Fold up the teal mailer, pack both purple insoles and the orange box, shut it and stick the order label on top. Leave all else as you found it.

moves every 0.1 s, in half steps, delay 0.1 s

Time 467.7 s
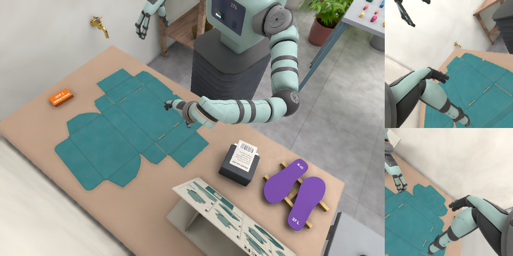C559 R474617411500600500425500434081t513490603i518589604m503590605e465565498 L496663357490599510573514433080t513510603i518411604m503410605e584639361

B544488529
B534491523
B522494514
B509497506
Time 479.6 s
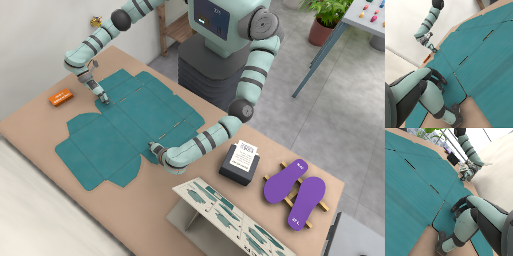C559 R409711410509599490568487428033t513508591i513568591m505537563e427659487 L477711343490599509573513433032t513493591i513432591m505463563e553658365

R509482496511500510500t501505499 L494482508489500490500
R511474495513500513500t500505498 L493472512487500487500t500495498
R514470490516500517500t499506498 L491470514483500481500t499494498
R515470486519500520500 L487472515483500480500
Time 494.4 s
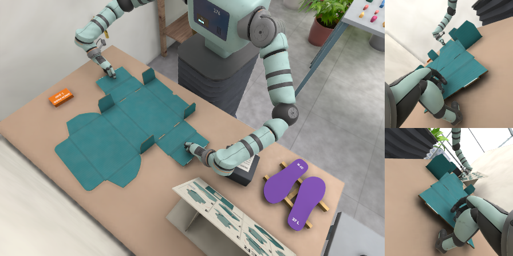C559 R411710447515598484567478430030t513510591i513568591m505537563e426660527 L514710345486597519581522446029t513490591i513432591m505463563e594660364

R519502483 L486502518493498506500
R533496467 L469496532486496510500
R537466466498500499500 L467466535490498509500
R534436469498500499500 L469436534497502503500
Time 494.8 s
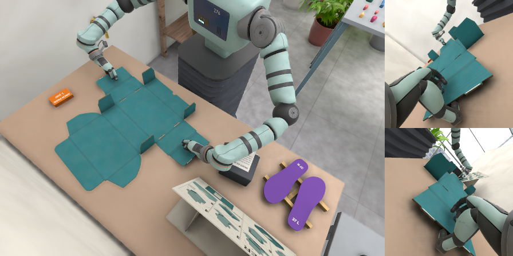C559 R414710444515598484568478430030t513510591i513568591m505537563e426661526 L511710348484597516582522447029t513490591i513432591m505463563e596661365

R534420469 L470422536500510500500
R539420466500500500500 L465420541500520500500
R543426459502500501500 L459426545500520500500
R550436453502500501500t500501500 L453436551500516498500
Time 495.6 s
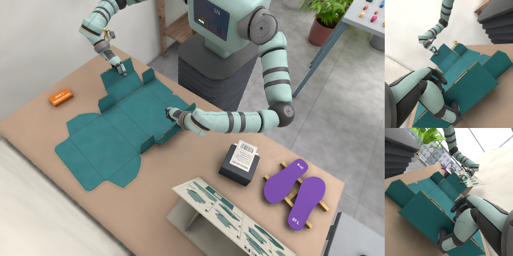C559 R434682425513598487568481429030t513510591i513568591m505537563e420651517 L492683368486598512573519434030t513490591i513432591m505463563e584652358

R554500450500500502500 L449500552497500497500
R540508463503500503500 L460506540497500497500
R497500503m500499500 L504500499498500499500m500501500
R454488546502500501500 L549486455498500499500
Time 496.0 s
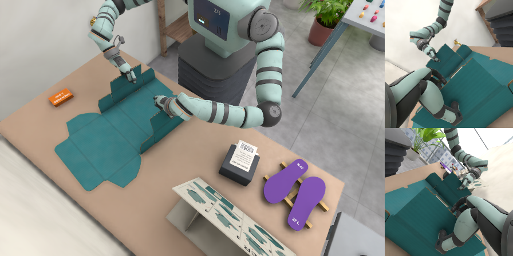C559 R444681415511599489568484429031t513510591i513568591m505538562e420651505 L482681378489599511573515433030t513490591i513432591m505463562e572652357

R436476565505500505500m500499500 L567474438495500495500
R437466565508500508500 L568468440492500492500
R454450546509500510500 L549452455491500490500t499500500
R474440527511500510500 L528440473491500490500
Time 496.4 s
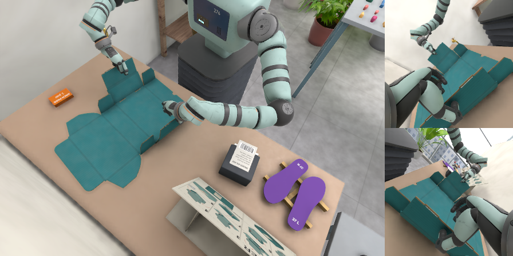C559 R433676426507600493569490428030t513510591i513568591m505536562e417644515 L493676367493600506573510433029t513489591i513432591m505464562e582645355

R487460513 L514460488t500501500
L505488497
L502498500
R500500502
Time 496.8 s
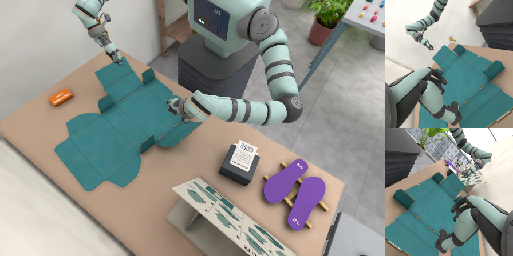C559 R429668429503600497569496427030t513510591i513568591m505536562e416637517 L496668363497600502574504433029t513490591i513432591m505464562e584638354

hold
Lt501501503i500497505m500500504
Lt503506509i501491511m499499517
Lt500513512i502484512m498476537
Lt498518509i503486508m498454537
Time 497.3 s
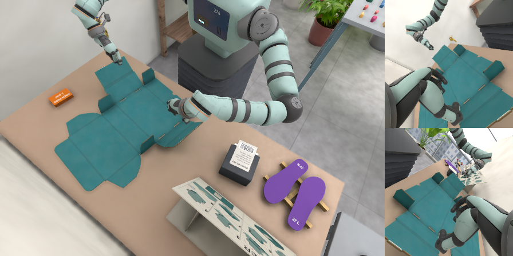C559 R429668429503600498569496427030t513510591i513568591m505536562e416637517 L496668363497600502574504433033t514492594i513427597m505464568e584638354

Lt499514504i504490502m499455524
R502500501 Lm500467507
Lt500503500i502498500m500484501
Lm500492500
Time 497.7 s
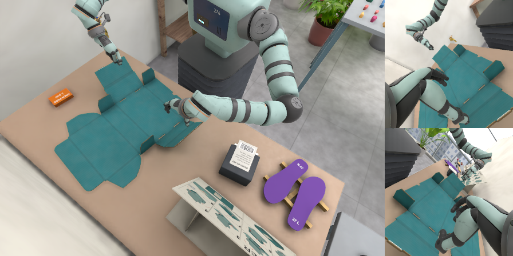C559 R429668429503600498569496427030t513510591i513568591m505536562e416637517 L496668363497600502574504433080t513509603i517412604m503418605e584638354

hold
hold
hold
Rt500498503i500503505m500500504
Rt501493509i501509511m499504519
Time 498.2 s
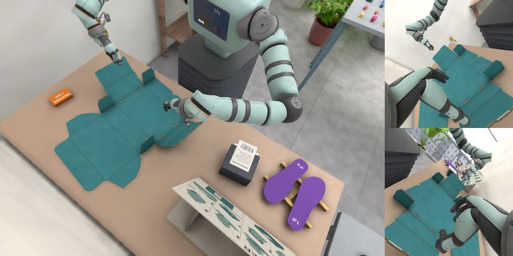C559 R429668429503600498569496428030t513510591i513568591m505536562e416637517 L496668363497600502574504433080t513510603i518411604m503411605e584638354

Rt501486512i502516512m498524536
Rt498483509i503514508m499544537
Rt500487504i504510502m499544523
Rt500492501m500529509
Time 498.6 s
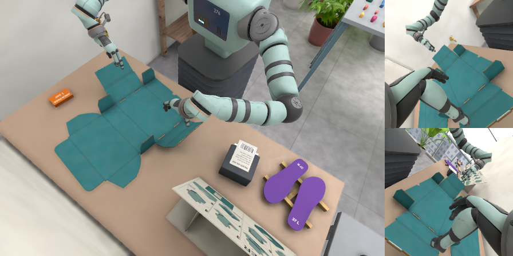C559 R429668429503600498569496428060t513497603i515585604m504555598e416637517 L496668363497600502574504433080t513510603i518411604m503411605e584638354

Rt500497500i502502500m500517501
hold
Rm500505499
R507500504t500503501i500493501m500499499 L496502507
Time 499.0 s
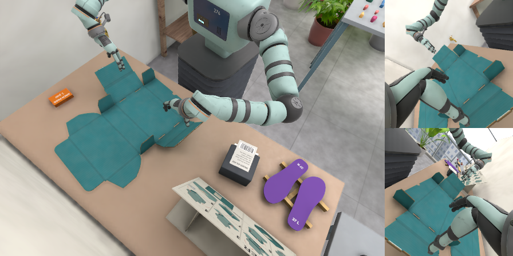C559 R429668429503600498569496428081t513490603i518590604m503589606e416637517 L496668363497600502574504433080t513510603i518411604m503411605e584638354

R530500515499498504500t500509501i500488501m500492499 L469502534500494498500
R558498527500498508500t500511501i500488501m500489500 L443504563497490497500
R570498534502498510500t500512500i500488500m500488500 L430504577497488497500
R571498536502496508500t500510500i500488500m500488500 L426506578498488499500
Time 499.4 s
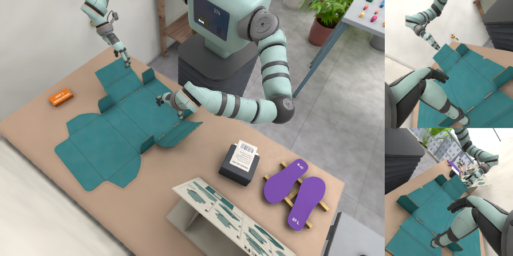C559 R437667433498600498570500428067t513499605i518577605m504580605e416636520 L488669372499600501577501436080t513510603i518411604m503411605e578638353

R572500534500496508500t500511500i500489500m500488500 L428514575498488499500
R572504534500498508500t500512500i500489500m500488500 L431526572498490499500
R565518531501498506500t500511500i500488500m500488500 L436544567500494500500
R557534529501498506500t500510500i500492500m500488500 L442560559500496502500
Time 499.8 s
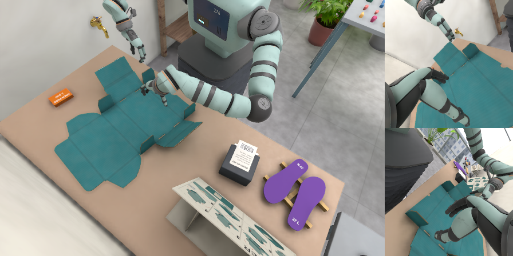C559 R453668440491600498571505430040t513512605i518563606m504566605e416634524 L472673388501600499582499443080t513510603i518411604m503411605e561641355

R543552523t500510500i500494500m500495500 L449574552
R526566514t500504500i500497500m500495500e513550509 L454582548e456560539
R515574511t500504500m500497500 L464590540
R511576510t500504499i500496499 L474596529
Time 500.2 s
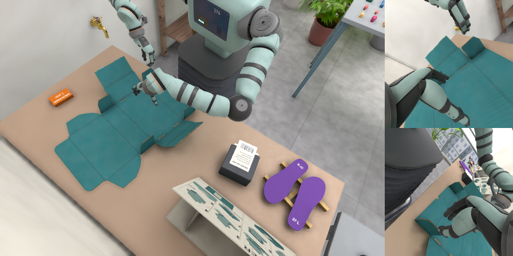C559 R460681444489599499571507430023t513521605i517556606m504557605e418640526 L461690399501600500582499443080t513510603i518411604m503411605e549651362

R508572508t501512497i500491498m500496499 L485592516
R508564506t500501500i501500500m500499500 L497582505
R505546505i500503501 L502562501
R505528503i500505501 L502538501
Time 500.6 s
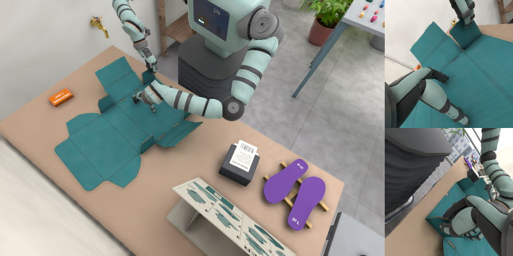C559 R461694446490599499571507430011t513528603i518550604m504554605e422651529 L458707402501600500583499444080t513510603i518411604m503411605e546662369

R502514501 L504530499
hold
Lm501499502
hold
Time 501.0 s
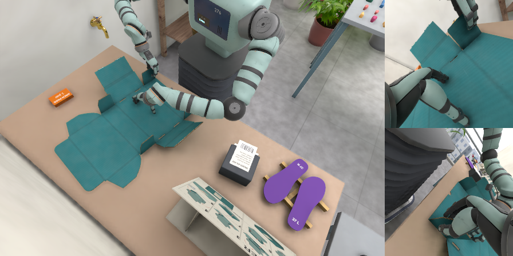C559 R462698446489599499571507430018t512524605i518555605m504554605e423653529 L458709402498600501583502444080t512511603i518411604m503411604e547664370

R498500499
Lm500498503
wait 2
L502528500
Lt501499500m501497502
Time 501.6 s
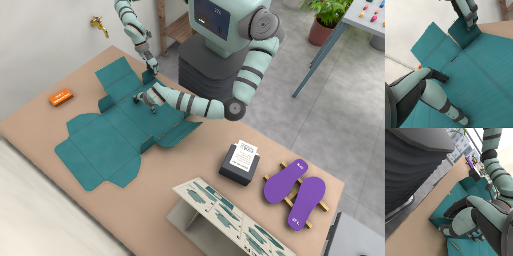C559 R462698446489599499571507430018t512524605i518555605m504554605e423653529 L458708402497600501583503444080t513511603i518411604m503411605e548664370

hold
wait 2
Lm500496502
R496502499
R493502498
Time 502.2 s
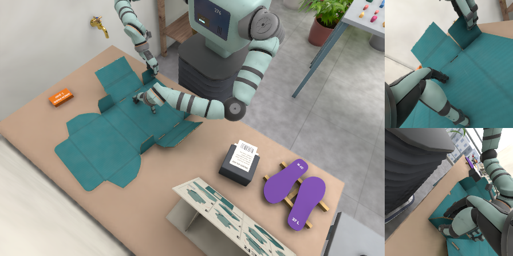C559 R462698446489599499571507430018t512524605i518555605m504554605e423653529 L458708402497600501583503444080t513511603i518411604m504411605e548664370

Lt500498501
hold
Lt501498500m500495501
hold
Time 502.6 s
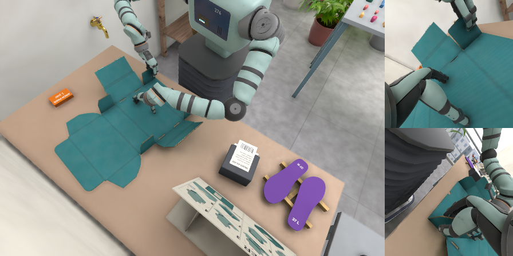C559 R462698446489599499571507430018t512524605i518555605m504554605e423653529 L458708402496600501583504444080t513511603i518411604m504411606e548664370

Rt500505500i500495500m500496500
Rt500506500m500495500 Lt501497500
Rt500506500i500494500m500495500 Lt501496501
Rt500506500i500494500m500495500 Lt501495502
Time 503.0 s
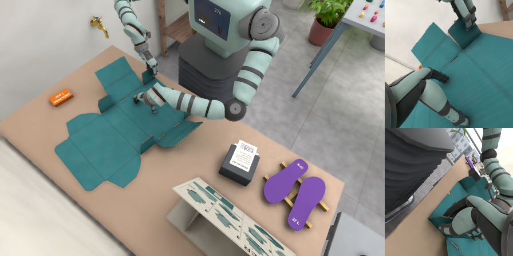C559 R462698446489599499571507430012t513527605i518552606m504551605e423653529 L458708402496600501583504444080t513511602i518411604m504411606e548664370

Rt500505500i500494500m500495500 Lt501494502
Rt500505500i500494500m500495500 Lt501492502m500495500
Rt500505500i500495500m500495500
Rt501510496i499493497m500497498 Lt501494501
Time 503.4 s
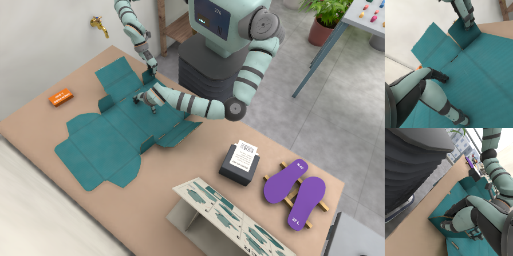C559 R462698446489599499571507430001t513532605i518546606m504546606e423653529 L458708402497600501583503444080t513510603i518411604m504410606e548664370

Rt503522490i499486493m500494496
Rt505532481i498481489m501491494 Lt501496500
Rm501492495 Lt501497500m499496501
Rt504534481i495480489m500490496 Lm499497501
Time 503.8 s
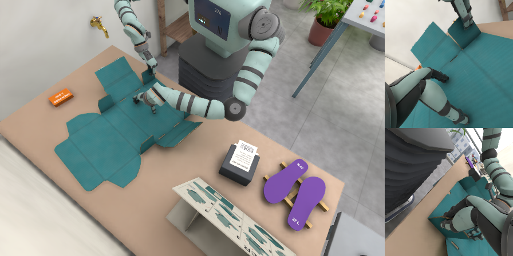C559 R462698446489599499571507430000t513533605i520542606m504543604e423653529 L459708402497600501583502444080t513509603i518411604m504409605e548664370

R496500499t504533482i496478488
R490494494t504532483m500489495
R485488489
R479484482
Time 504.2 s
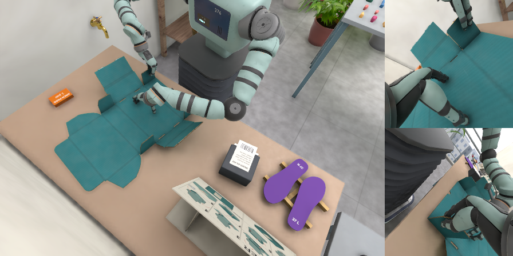C559 R461697445489599499571507430000t512534605i518543606m501544605e423652528 L458708402497600501583503444080t513510602i518411604m503410605e548664370

R473482476
R470482470
R467484467 L502528501498500492500m501498501
R464490463t503533481i497479489m503488493 Lm501499501
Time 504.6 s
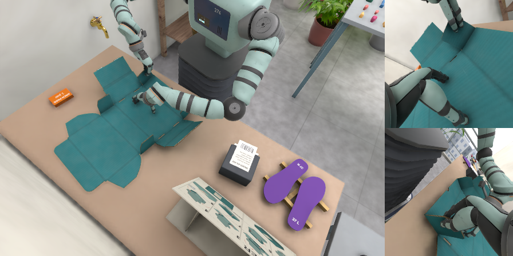C559 R458694442490599499571507430000t513534605i518543605m501544606e421650525 L458708402498600500583502444080t513509603i518411604m502409605e547664370

R464498461499500502500 Lm502499502
R464506463e500510473 Lm502500502
R465512465m499489494e502514475
R465518467e505514476 Lt503498501m503501502
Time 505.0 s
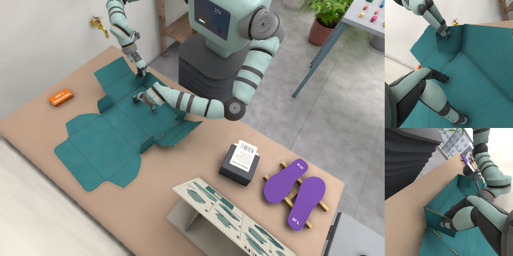C559 R451691435489599499571507430000t514534605i518543606m506544606e420650519 L458708402498600500583502444080t512508603i518411604m502408605e547664370

R468522471
R473526476 Lm503502502
R481524482 Lt503498500
R489516490
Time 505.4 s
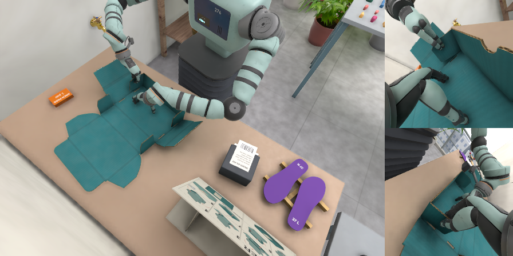C559 R445694428489599499571507430000t513534605i518543606m508544606e420652514 L458708402497600500583502444080t512509603i518411604m502409605e547664370

Lm503502501
hold
Rm497488493 Lm503503502
L502528501m503504502
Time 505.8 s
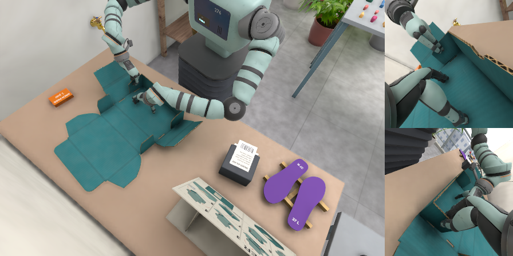C559 R444696427489599499571507430000t513534605i518543606m508544606e420653514 L458708402498600500583502444080t513509602i518411604m503408605e547664370

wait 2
Lm503505503
hold
Rt503526488i498484493m503491495 Lm503506503
Rt501509497i499495498m501497499
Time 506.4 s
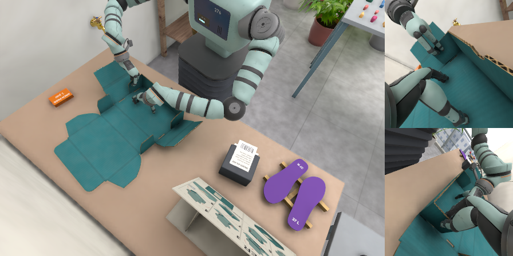C559 R444696427489599499571507430000t513534605i518542605m501543605e420653514 L458708402498600500583502444080t513509602i518411604m503408605e547664370

Rt500499500i500501500m499500500
Rt500499500i500503500m499501500 Lm503507503
Rt500499500m499502500
R498504499t500499500i500502500m500503500
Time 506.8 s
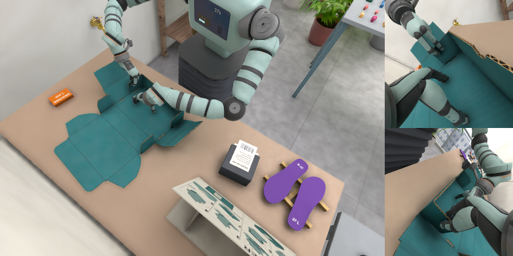C559 R443696427489599499571507430001t513531605i518544606m501544606e420653514 L458708402498600500583502444080t513509602i518411604m504409605e547664370

Rt500496499i500505499m499507499 Lm503507503
Rt500491499i500510500m501511500 Lm502508503
Rt500490499i500512500m501512500
Rm501508500
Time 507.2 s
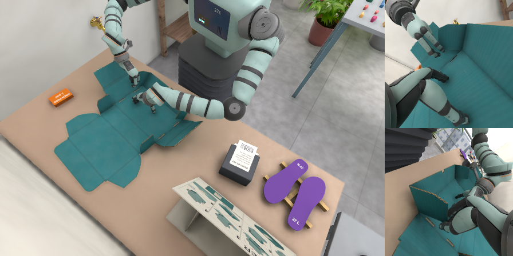C559 R443696427489599499571507430007t513529605i518547605m500549605e421653514 L458708402497600501583502444080t514509602i518411604m504409605e547664370

Ri500505500m502504500 Lm502509503
Rm502501500
hold
Lt501497501
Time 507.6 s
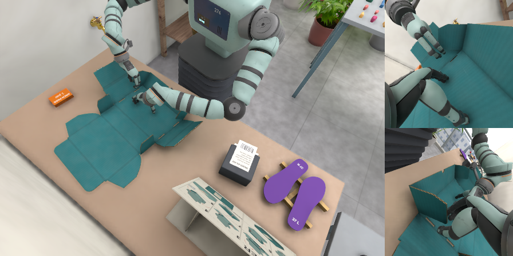C559 R443696427489599498571507430026t513520604i518558605m502559605e421653514 L458708402497600501583503444080t514509602i518411604m504409605e547664370

Lm502510503
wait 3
R495502495
R471498474
R446494449
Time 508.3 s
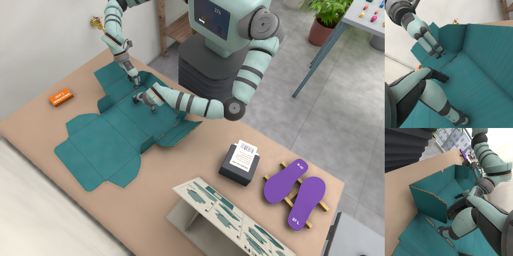C559 R443696427489599498571507430026t513520604i518559605m503559605e421653513 L458708402497600501583503444080t513510603i518411604m504410605e547664370

R437496437 Lm502510502
R437498435
R435502436
R434504434 Lt501496500m502510503
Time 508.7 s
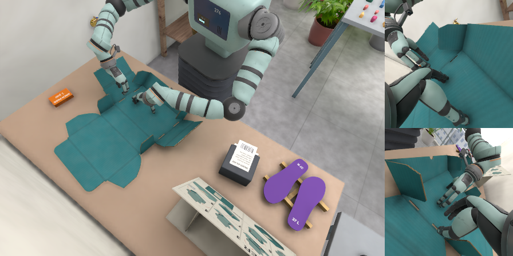C559 R430695414489599499572507430026t513520604i518559605m503559605e420652501 L458708402497600501583502444080t513510603i518411604m503410605e547664370

R436506433
R439506437
R456504455 Lt500497501m502511503
R475504475
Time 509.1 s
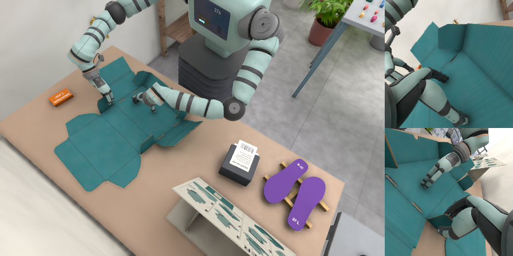C559 R417696400490599499572507431026t513520604i518559605m503559605e424649483 L458708402498600501583502444080t513509602i518411604m503409605e547664370

R487504489 Lt500497501
R495502497
Lm502511504
hold
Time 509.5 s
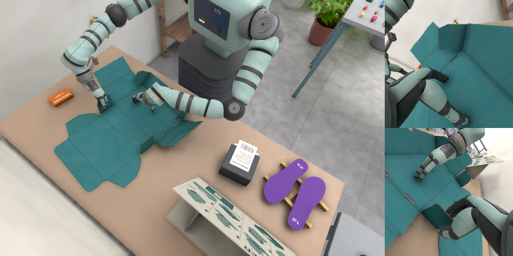C559 R413696397489599499571507430026t513520604i518559605m503559605e426648478 L458708402497600501583502444080t513510602i518411604m503410605e547664370

hold
hold
hold
R500504502
hold
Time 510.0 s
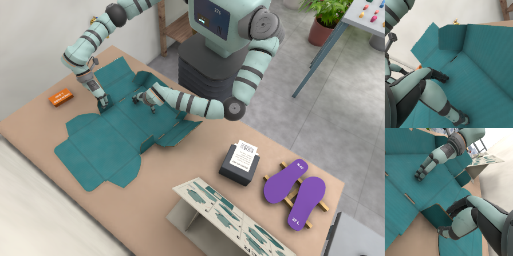C559 R413696397489599498571507430026t513520604i518559605m503559605e426648478 L458708402497600501583503444080t513509603i518411604m503410605e547664370

hold
hold
Lm502512502
Lt500497500
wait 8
Lt499496501m503512503
hold
hold
hold
hold
Lm502513503
hold
hold
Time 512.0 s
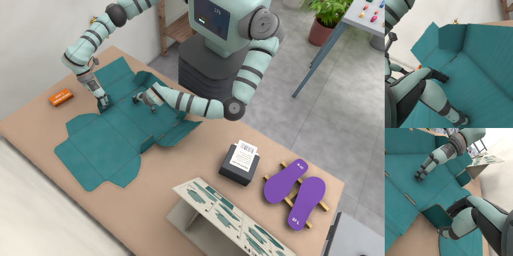C559 R413696397489599498571507430026t513520604i518559605m503559605e426648479 L458708402497600501583503444080t513509602i518411604m504410605e547664370

hold
hold
hold
Lm503513504
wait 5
Lm502513502
hold
hold
